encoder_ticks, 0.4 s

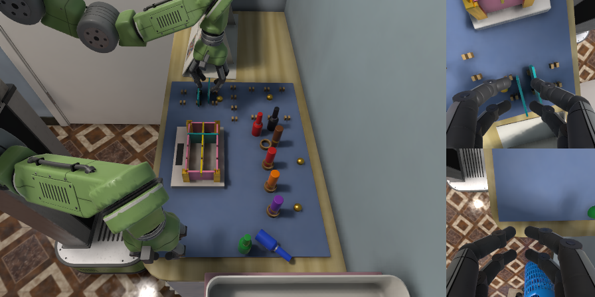R joints 20 -31 81 61 57 -144 37, 422 -321 998, 0 0 -100, 100 1 0, 11, tips 18 -14 147, 18 13 146, -18 14 146, -18 -14 146. L joints -2 -2 52 61 111 159 96, 504 179 983, -9 -1 -100, -96 28 8, 26, tips 18 21 147, 18 -21 147, -18 -21 147, -18 21 147. Torso joints 814. Base. Camera 531 -461 1570, 2 55 -83, 100 -1 2
2274,1692,2971,2742,2696,410,2466,11,18,-14,147,18,13,146,-18,14,146,-18,-14,146,2026,2028,2644,2744,3310,3863,3140,26,18,21,147,18,-21,147,-18,-21,147,-18,21,147,814,0,0,2048

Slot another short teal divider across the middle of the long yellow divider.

2274,1691,2971,2743,2695,410,2466,11,18,-14,147,18,13,146,-18,14,146,-18,-14,146,2070,2070,2541,2790,3312,3843,3279,26,18,21,147,18,-21,147,-18,-21,147,-18,21,147,814,0,0,2048
